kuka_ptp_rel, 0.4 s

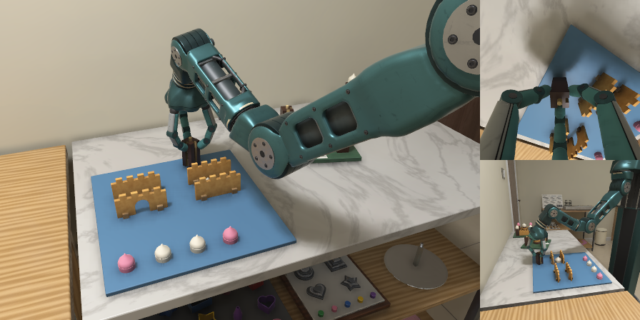R joints -3 43 77 -12 -81 -163, 649 10 73, 0 0 -100, -96 27 0, 29, tips 0 -25 152, 21 12 152, -17 10 151. Torso joints 550. Base. Camera -66 398 514, 69 -51 -52, -60 -80 0

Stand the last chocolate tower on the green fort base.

PTP_REL {A1 2.35, A2 4.57, A3 2.18, A4 -0.08, A5 -6.71, A6 -1.09}
GRIP(14.6)
SET_middle({middle_x -1.1, middle_y 0.5, middle_z 0.8})
